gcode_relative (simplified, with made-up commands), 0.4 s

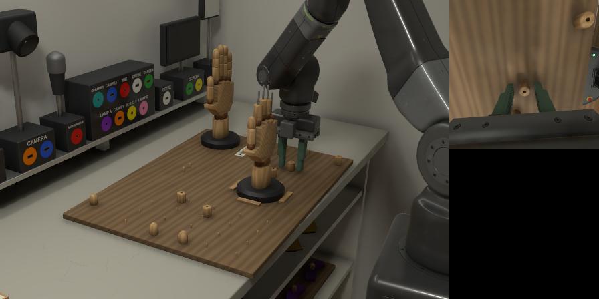R 442 -310 30, 0 0 -100, -100 6 0, 34. Base. Camera 55 940 585, 38 -85 -38, -91 -42 3

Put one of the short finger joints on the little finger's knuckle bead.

G91 G1 X0.0 Y0.4 Z-0.1 A0.0 B0.0 C0.0 S3.1
